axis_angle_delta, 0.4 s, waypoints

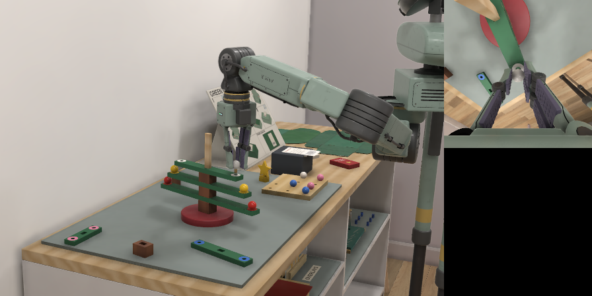R 632 98 184, -1 0 -100, -86 -51 1, 19. Base. Camera 542 1618 585, 8 -97 -24, -100 -9 2

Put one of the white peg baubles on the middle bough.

position: 0.0 0.0 -1.3; rotation: 0.40 -0.22 0.89 0.9; gripper: 1.1
base: 0.0 -0.1 0.0
